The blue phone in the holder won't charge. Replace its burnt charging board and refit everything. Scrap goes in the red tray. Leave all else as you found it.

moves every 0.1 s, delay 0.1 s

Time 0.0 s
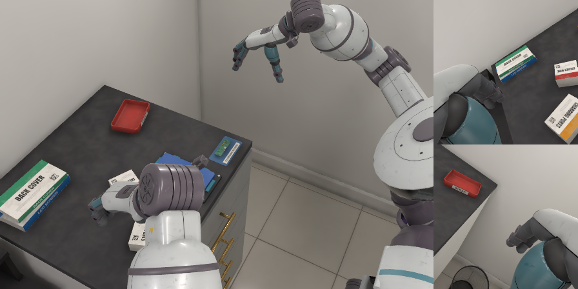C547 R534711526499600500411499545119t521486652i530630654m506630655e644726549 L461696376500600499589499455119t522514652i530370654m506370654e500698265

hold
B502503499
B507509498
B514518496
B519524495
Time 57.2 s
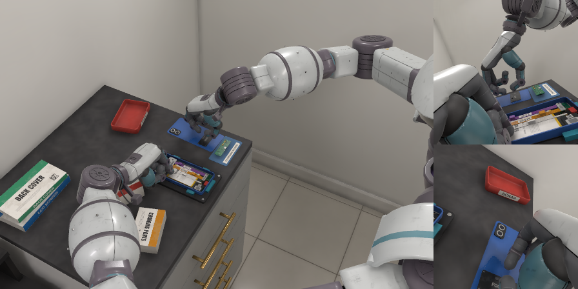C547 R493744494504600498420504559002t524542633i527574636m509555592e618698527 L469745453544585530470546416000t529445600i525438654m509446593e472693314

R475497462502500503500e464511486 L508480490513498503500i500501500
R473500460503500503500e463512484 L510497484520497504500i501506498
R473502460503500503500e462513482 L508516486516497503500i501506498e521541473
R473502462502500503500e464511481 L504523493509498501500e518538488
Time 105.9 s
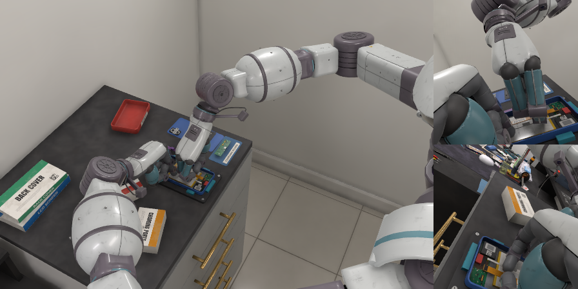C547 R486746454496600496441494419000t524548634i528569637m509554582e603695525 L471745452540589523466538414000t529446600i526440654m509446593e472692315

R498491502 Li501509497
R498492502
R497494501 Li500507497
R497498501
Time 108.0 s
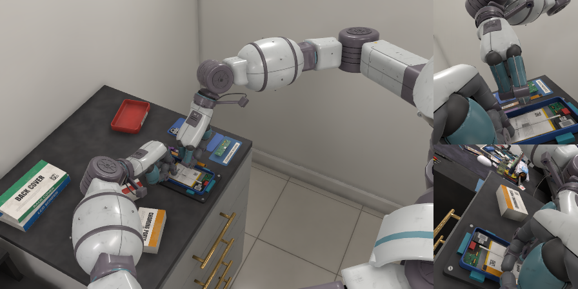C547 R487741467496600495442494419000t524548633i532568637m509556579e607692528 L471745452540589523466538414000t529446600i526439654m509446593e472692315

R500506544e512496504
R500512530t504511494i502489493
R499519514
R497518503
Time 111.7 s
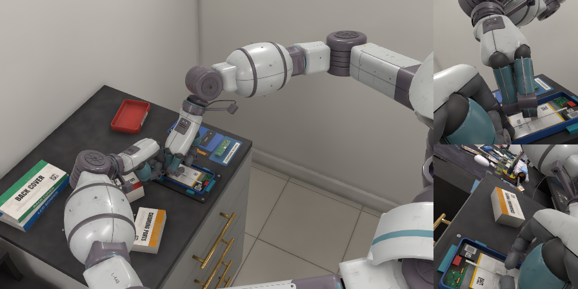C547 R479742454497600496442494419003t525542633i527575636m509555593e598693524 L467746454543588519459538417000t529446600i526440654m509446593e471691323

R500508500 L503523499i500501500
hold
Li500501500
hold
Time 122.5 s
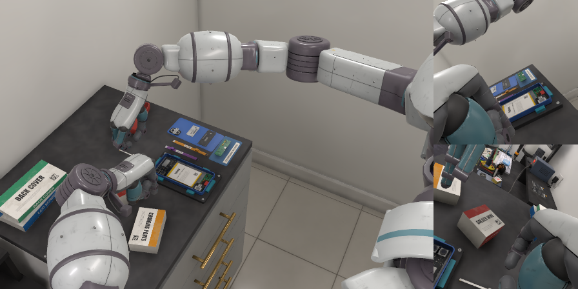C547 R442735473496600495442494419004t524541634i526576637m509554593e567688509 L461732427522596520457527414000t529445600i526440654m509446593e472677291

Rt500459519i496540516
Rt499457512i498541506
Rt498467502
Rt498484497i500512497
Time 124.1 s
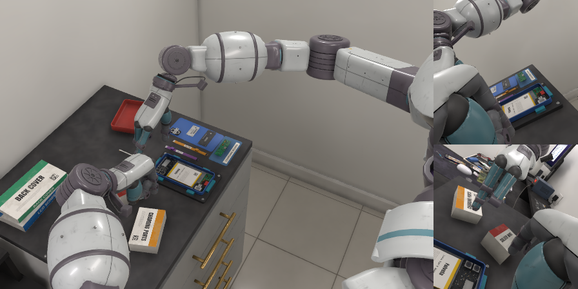C547 R459732467490598486445482418063t521501654i521614655m509554593e583692518 L461732427522596520457527414000t529445600i526440654m509446593e472677291

R532494487494498503500t500510500i500490500
R532494486494498503500t500510500i500489500
R532494484493497503500t500509500i500489500e529506508
R531495482493497503500t500509500i500489500
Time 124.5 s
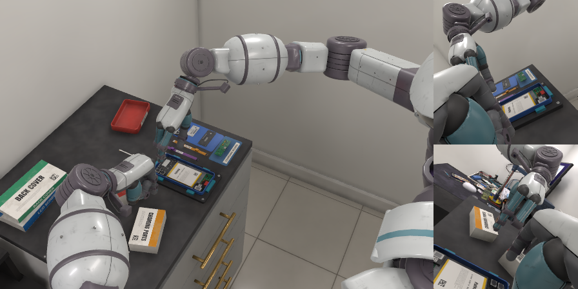C547 R475729460484596476450471418042t521514654i521599655m509554593e600697524 L461732427522596520457527414000t529445600i526440654m509446593e472677291

R530494482494497503500t500509500i501490500
R530495481494497502500t500509500i501490500
R529495482494498502500t500509500i501489500
R525496484494498503500t500510500i501489500e522504504
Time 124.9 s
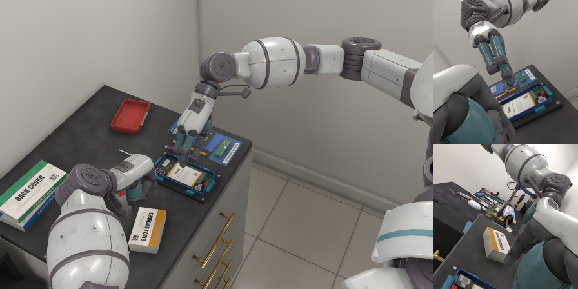C547 R488726451481593468455462419025t521525654i522586655m509554593e612700526 L461732427522596520457527414000t529445600i526440654m509446593e472677291

R520497488495498502500t500511500i501489500
R511498493t500511500i501494500
Rt500512500i501494500
Rt500503499i501494499
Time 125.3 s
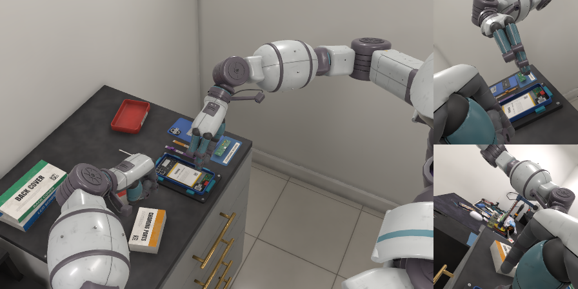C547 R493725448480591463457458420006t521538654i524576655m509554593e617700527 L461732427522596520457527414000t529445600i526440654m509446593e472677291

Rt501513496i502483495m500500497
R500502501498500501500t500502500i500499500m499500500 L501500502500500499500
R501511502491500505500t501507499i501496499m500500499e512515495 L506502508500500498500
R502521503482500509500t500495501i499507502m500500502e521532488 L512505516500500496500
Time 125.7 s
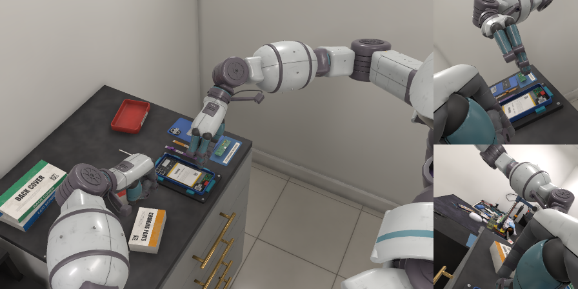C547 R493727448477588458458452423000t522545653i525568654m508554592e619703526 L462733428523595520458528414000t529445600i526440654m509446593e472677292

R502527504478500512500t499498500e523546480 L520507527500499493500
R501528504478500512500t499498501e520552473 L526509535500499491500
R501520502485500508500e512537479 L527511538501499490500
L525512536501499490500
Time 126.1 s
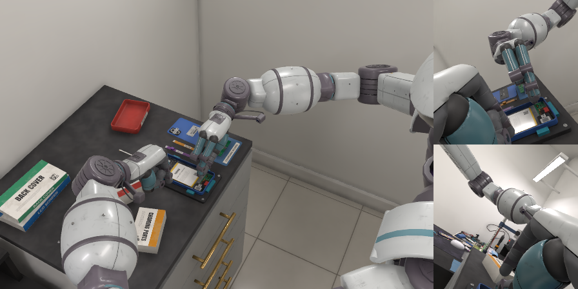C547 R493736448466569436467428439000t521543653i524572655m509554593e626718519 L471736440533592520462532413000t529445600i526440654m509446593e471681300

R500501499499500501500 L518517523501499493500
L508523510e502513510
L503523502
L502518500500500500500
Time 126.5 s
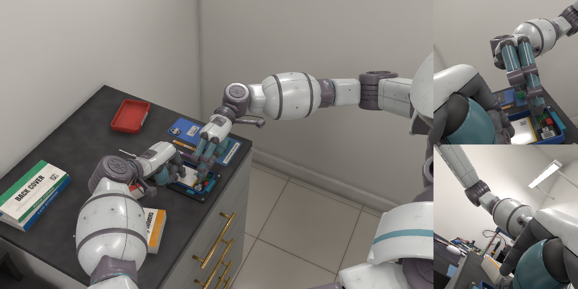C547 R493736448465567435469426441000t521544653i524572655m509554593e627722516 L478745449540589521466536413000t529445600i526440654m509446593e472689310

L501517499
L502522499
L502524499
L502524500
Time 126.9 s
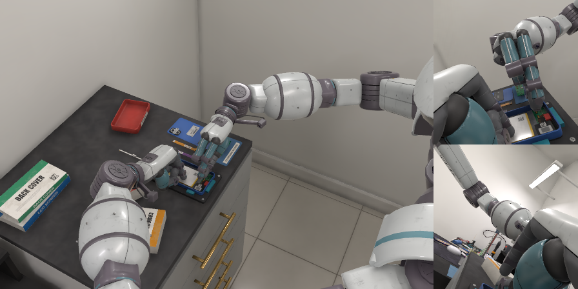C547 R494736447464567435469426441000t521544653i524572655m509554593e627722516 L478745448540589523466538414000t529446600i526439654m509446593e472691309

Li500501500
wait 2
Li500503499
R496500503
R495501505
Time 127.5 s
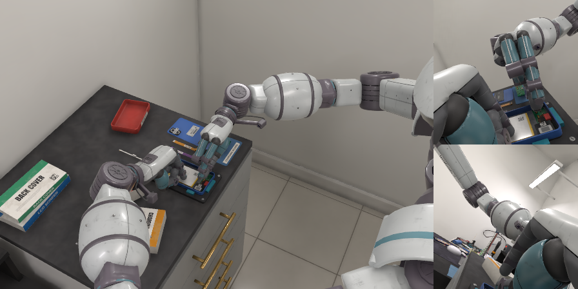C547 R494736447464567435469426441000t521544653i524572655m509554593e627722516 L478745448541588523466538414000t529445600i526439654m509446593e472692309

R495501505 Li501504499
hold
hold
Li500503499
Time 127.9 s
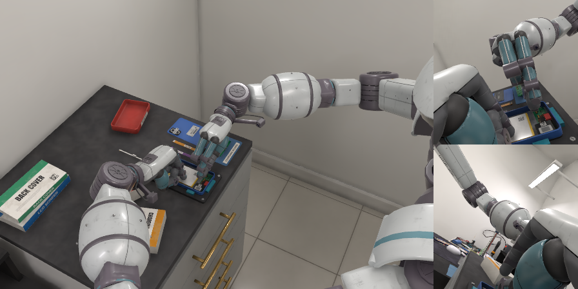C547 R493736448464567435469426441000t521544653i524572655m509554593e627722516 L478745448541588523466538414000t529446600i526439654m509446593e472692309

hold
R497504501
R497510500
R496513500 Li500503499
R496511500
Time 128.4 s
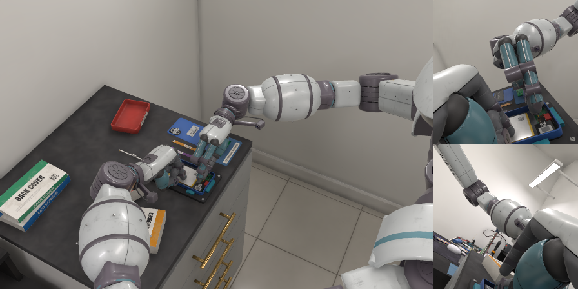C547 R493739447464567435469426441000t521544653i524572655m509554593e626724515 L478745448541588523466538414000t529446600i526439654m509446593e472692309

R496507500
R496505499
R496503498
R496503498
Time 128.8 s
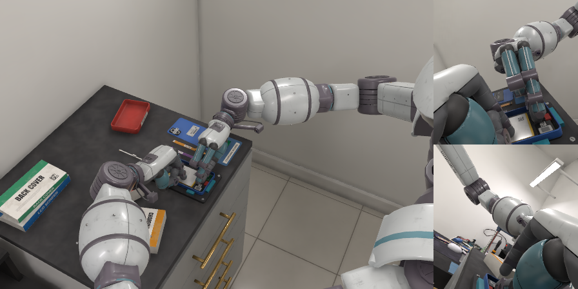C547 R492741446464567435469426441000t521544653i524572655m509554593e626725514 L478745448541588523466538414000t529446600i526440654m509446593e472692309

R495502498 Li500502499
R495502498
R495502497 Li500503499
R495501497
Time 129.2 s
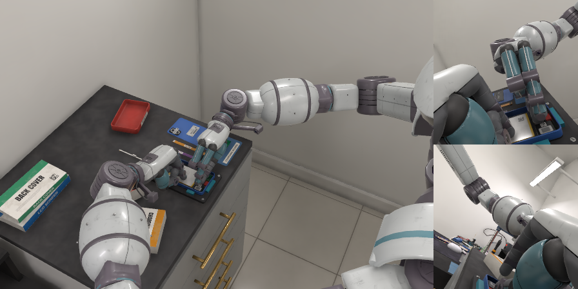C547 R492740446464567435468426441000t522542654i524572655m509554593e625725514 L478745449540589523466538414000t529446600i526441653m509446593e472692309

R495499496 Li500502499
R495498496e497497501
R495498497t500505499 Li500502499
R495498497t500507498
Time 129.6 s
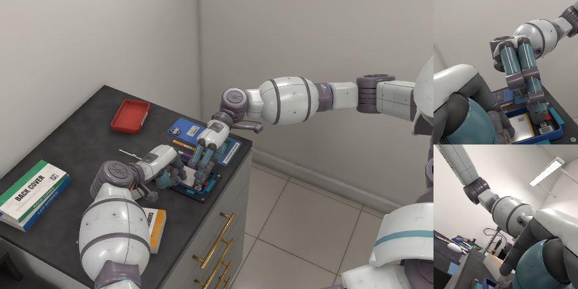C547 R491739445465568435468426440005t521538655i524572655m509554593e625724515 L478745449540589523466538414000t529446600i526441653m509446593e472691309

R495498497t500510497 Li500501499
Rt500512497 Li500500499
hold
Rt500500501 Li500500499
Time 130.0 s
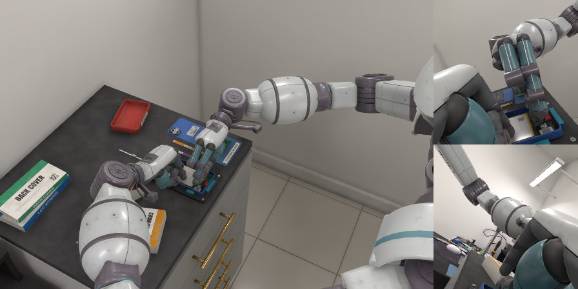C547 R490738443465567435469426440000t521547652i524572655m509554593e623724515 L478745448541588523466538414000t529446600i526440654m509446593e472691309

Rt500497501 Li499499499
hold
Li499498500
R498504502 Li499498500
Li499497500
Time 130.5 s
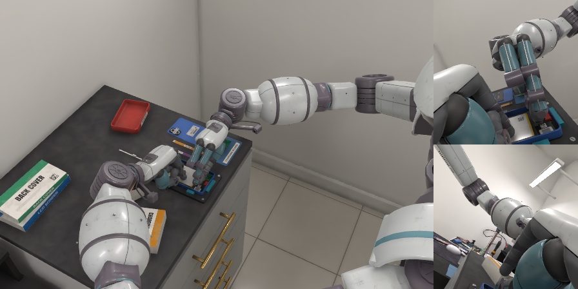C547 R490738443464567435469426441000t521544653i524572655m509554593e624724514 L478745448541588523466538414000t529446600i526440654m509446593e472691309

hold
Li499497500
Li499496500
R498502501501500499500 Li499496501
R497501499505500497500 Li499495501
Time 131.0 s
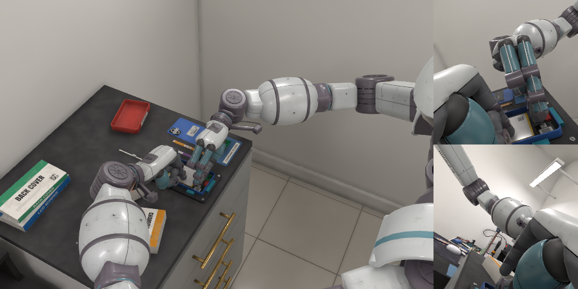C547 R491738443465567435469426440000t521544653i524572655m509554593e624724515 L478745448541588523466538414000t529446600i526439654m509446593e472691309

R496501498508500495500
R496503498506500496500
R496507498 Li498495501
R497508499 Li498494501
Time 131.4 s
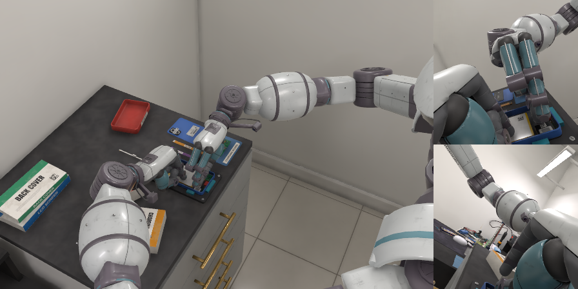C547 R490739442468574441465433434000t521544653i524572655m509554593e621720517 L478745448541588523466538414000t529446600i526439654m509446593e472691309

R497508501
R497505504
R497504506 Li498494501
R497504508t500496501 Li498493501
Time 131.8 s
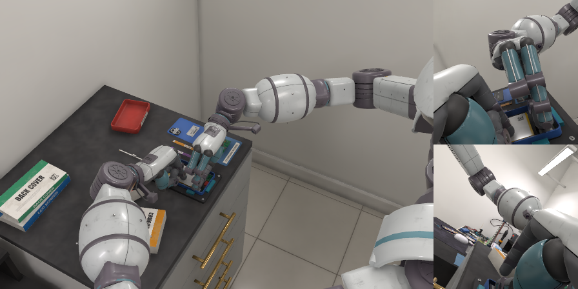C547 R490740442468574441465433434000t522546652i524572655m509554593e621720517 L478745448541588523466538414000t529446600i526439654m509446593e472691309

R497504508
R497503508t500495501
R497502508t499494502 Li498493501
R498498506
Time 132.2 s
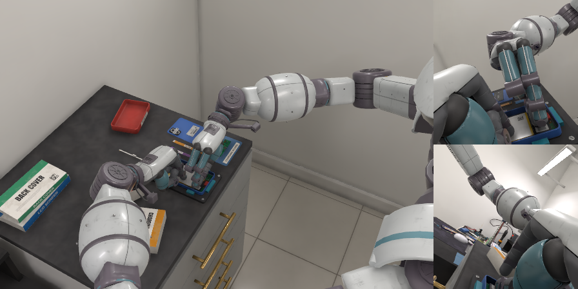C547 R490740444468574441465433435000t522546652i524572655m509554593e621720517 L478745448541588523466538414000t529446600i525438654m509446593e472691309

R499494505t499494502e501492505 Li498493501
Rt499496501e500493505
R498500502t500501499 Li498492501
Rt500503499
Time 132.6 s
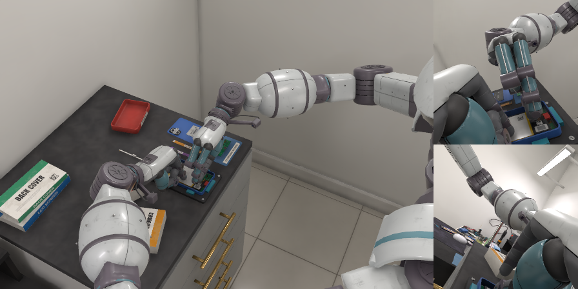C547 R490738445468574441465433434002t521541654i524572655m509554593e622718518 L478745448541588523466538414000t529446600i525438654m509446593e472692309

R497501502500500500500
R497502502502500499500t500501500i499502501
R497501500511501493500 Li498492501
R497500498521502487500t500499500i500501500
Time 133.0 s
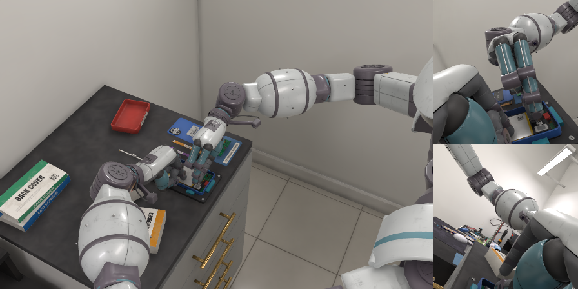C547 R490738445468575442465434433000t521543653i524573655m509554593e621717518 L478745448541588523466538414000t529446600i525438654m509446593e472692309

R497499498526503485500e475460515 Li498491502
R497501498527503485500
R497502498526503485500
R496501499523503486500
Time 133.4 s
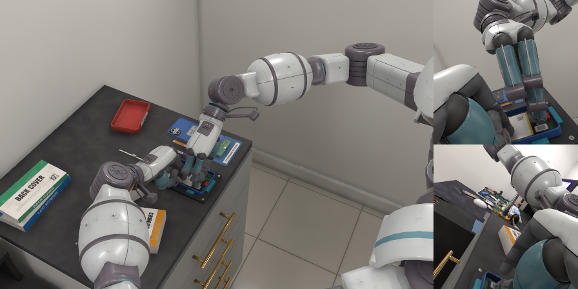C547 R490738444487597479451475417001t521542653i524573655m509554593e607697525 L478745448541588523466538414000t529446600i525438654m509446593e472691309

R497502500514502491500
R497501502505501497500
hold
hold
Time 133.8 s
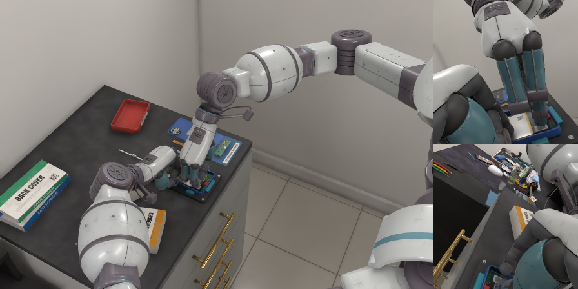C547 R490738444497600497447496416001t521542653i524573655m509554593e600693525 L478745448541588523466538414000t529446600i525437654m509446593e472691309

R497508503
R497513503 Li498491502
R497513502 Li498491502
R497509502
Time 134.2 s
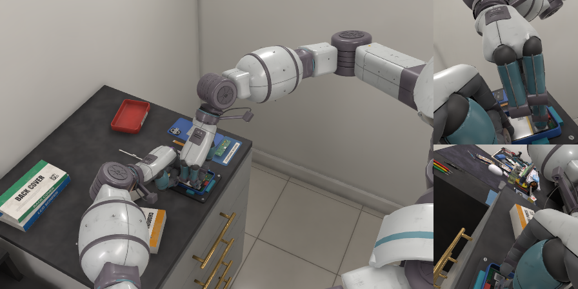C547 R490741444497600496447495416001t521542653i524573655m509554593e601695524 L478745448541588523466538414000t529446600i525438654m509446593e472691309

hold
hold
R498504502t500502500i499503501
Rt500505499i500498500m500500499 Li498491502
Rt501507498i501496499m500500497
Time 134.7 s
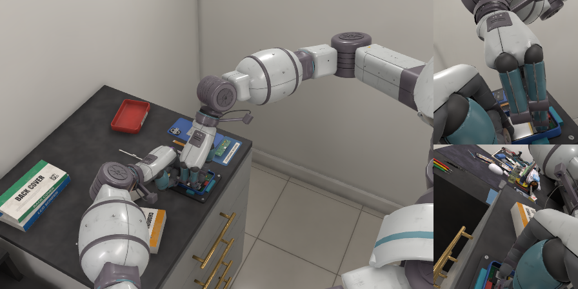C547 R490742444497600496447495416000t521543653i524572654m509554593e601695524 L478745448541588523466538414000t529446600i525438654m509446593e472691309

Rm500500496 Li498490502
Rt500498501i500501501m500500501
hold
Rt500501500i500498499m500500502
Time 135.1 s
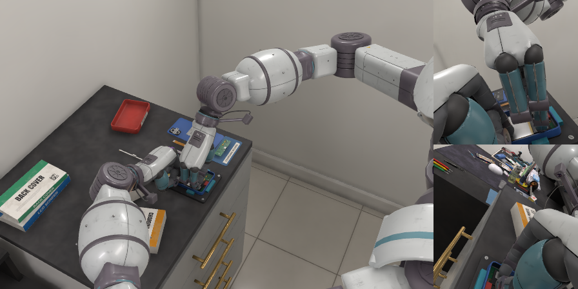C547 R490742444497600496447495416000t522547653i525570655m509554591e601695524 L478745448541588523466538414000t529445600i525437654m509446593e472691309

Rt500501500i500501500m500500501
Rt500504500
R498503503i500502500
Rt500504500
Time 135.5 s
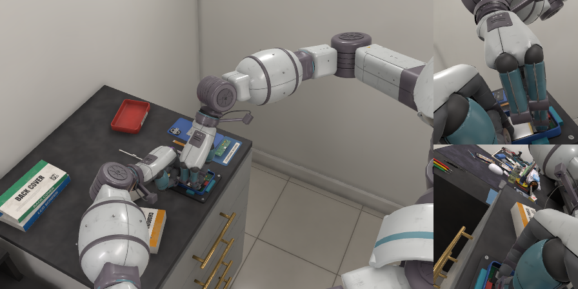C547 R490742444497600496447495416000t522548653i524571655m509554593e601695524 L478745448541588523466538414000t529445600i525437654m509446593e472691309

Rt500502499i500498499
Rt500504498i500494499m500500497
Rt500503498m500499496
Ri501495499
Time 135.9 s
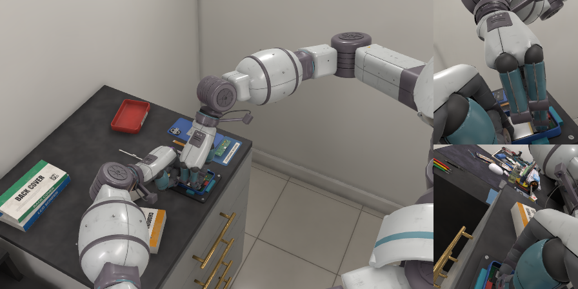C547 R490742444497600496447495416000t522549653i524570655m509554590e601695524 L478745448541588523466538414000t529445600i525437654m509446593e472691309

Rm500500497
Rm500501497
hold
hold
R498502503
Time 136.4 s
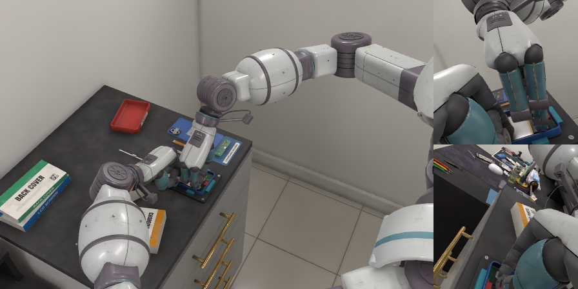C547 R490742444497600496447495416000t522549652i525570655m509555587e601695524 L478745448541588523466538414000t529445600i525437654m509446593e472691309

R498501503
R498498503
R498497503
R498495502t500503500i500497499m500500499
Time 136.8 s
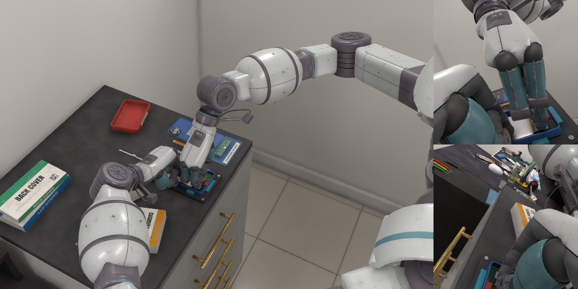C547 R490741444497600496447495416000t522551652i525568654m509555587e601695524 L478745448541588523466538414000t529445600i525437654m509446593e472691309

R498495502t500496502i500502501m500500506
Rt500500501i500498501
Rt500501501
Ri500495500m500500502
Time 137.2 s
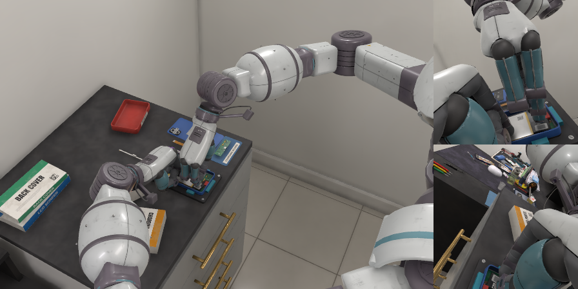C547 R490738444497600496447495416000t521550653i525569655m509554592e600694525 L478745448541588523466538414000t529445600i525437654m509446593e472691309

Rt501506498i501494498m500500499
Rt501511496i502489496m500500496
Rt500506498i501494498
Rt500505499i500496499m500500496
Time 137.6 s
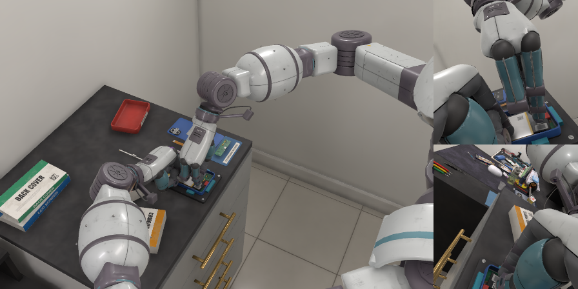C547 R490739444497600496447495416000t521551653i525566655m509555590e600694525 L478745448541588523466538414000t529445600i525437654m509446593e472691309

Rt501504499i501496499m500500496 L498502502500500500500
Rt501504499
L499503503
L500502501499500500500i499496501
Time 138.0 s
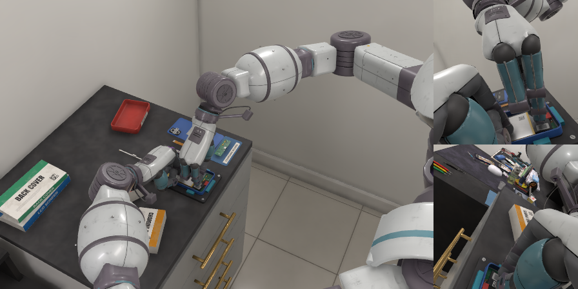C547 R490739445497600496447495416000t521551653i525567655m509555586e600694525 L477745448541588524466539414000t529445600i525434655m509446593e473692309

Li499497500
R501502498500502500500t500502499i500497499 Li499498500
R502504497499506499500t500498499i500501500m500500503 Li500500499
R502505496499508499500t500494499i499505500m500500506 Li500500499
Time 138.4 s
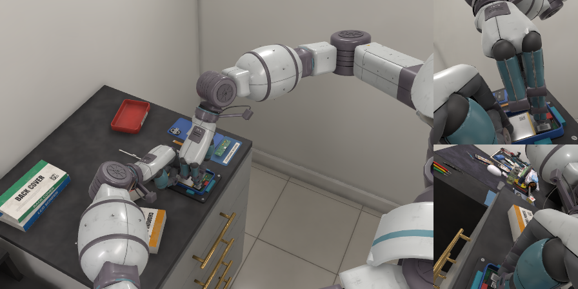C547 R490739445497600496446495416000t521551653i525567655m509555585e601693525 L477745449541588523466538414000t529445600i525434655m509446593e473692309

Rt500492500i499507500m500500507 Li500500499
Rt500494500 Li500500499
R500501500i500503500 Li500500499
hold
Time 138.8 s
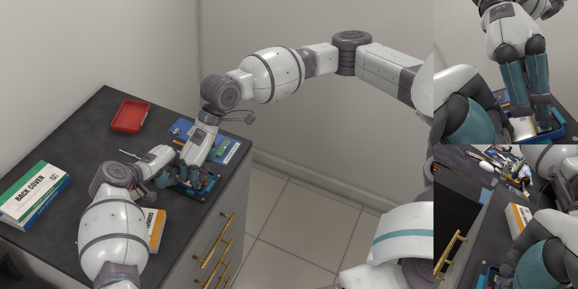C547 R490740444497600496440495420000t521543653i524573655m509554592e602694525 L478745449541588523466538414000t529445600i525437655m509446593e473692309

Li500501499
Rt500501501i500499500 Li500501499
R501501499 Li500501499
R501501498
Li500500499
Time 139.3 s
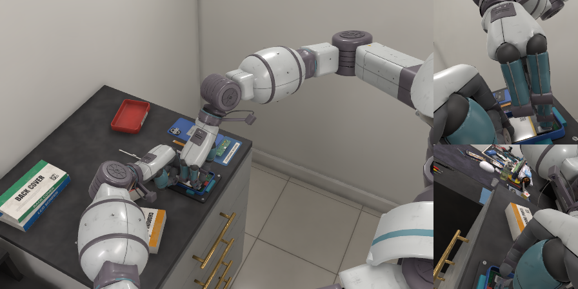C547 R491740443497600496440495420000t521543654i524573655m509554593e602694525 L478745449541588523466538414000t529445600i525438654m509446593e473692309

hold
R500501500
hold
R500502501 Li500499499
R499505503
R498507503
R499507501
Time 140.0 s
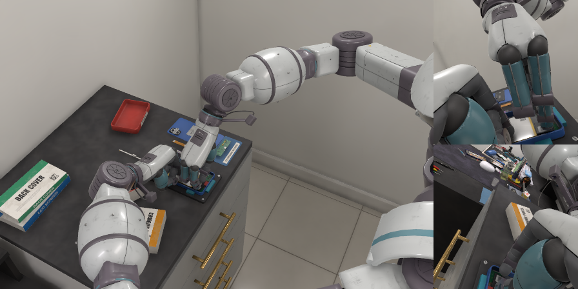C547 R491740444497600496440495420000t521544654i524573655m509554593e602694525 L478745449541588523466538414000t529445600i525438654m509446593e473692309

R500506500
hold
Ri499501500
Li499499500
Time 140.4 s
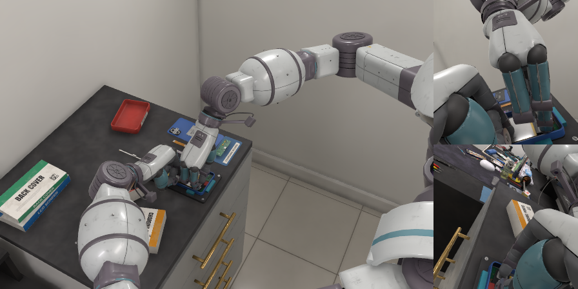C547 R491742444497600496440495420000t521544654i525571655m509554593e603695525 L478745449541588523466538414000t529445600i525438654m509446593e473692309

Ri499502500
Li499498500
Rt500505499i500501500
Rt500506499
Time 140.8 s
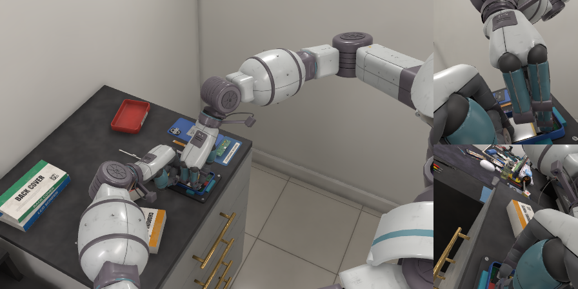C547 R491742444497600496440495420000t521544654i524571655m509554593e603695525 L478745449541588523466538414000t529445600i525438654m509446593e473692309

Rt500506500
Rt500505500
Rt500501500
Rt500503498i500497499m500500499
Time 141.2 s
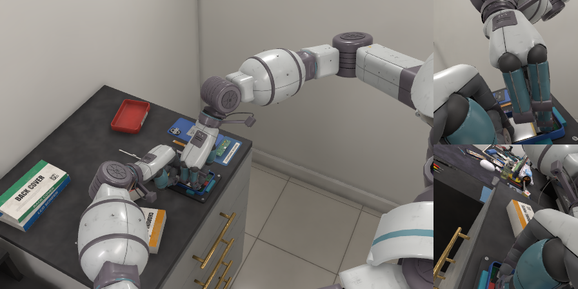C547 R491742444497600496440495420000t521548654i524572655m509554593e603695525 L478745449541588523466538414000t529445600i525438654m509446593e473692309

Rt501506497i501493498m500499496
Rt501509497i501492498 L500503499
Rm500500496
Rm500500496
Rm500500496 Li499498500
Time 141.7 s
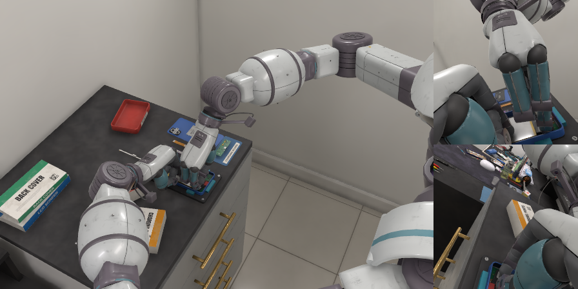C547 R491742444497600496440495420000t521550653i524571655m509554588e602695525 L478745449541588523466538414000t529445600i525438654m509446593e473692309

Rm500500496
hold
Rm500500496
hold
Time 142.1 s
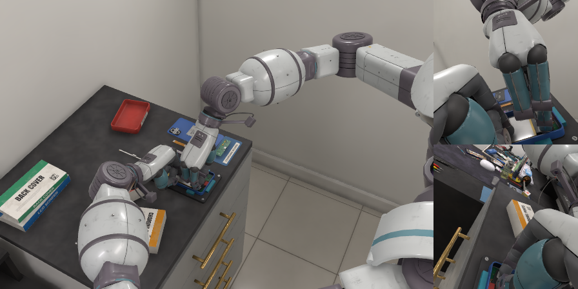C547 R491742444497600496440495420000t521550653i524571655m509554584e603695525 L478745449541588523466538414000t529445600i525438654m509446593e473692309

Rm500500496
hold
Rm500501498
hold
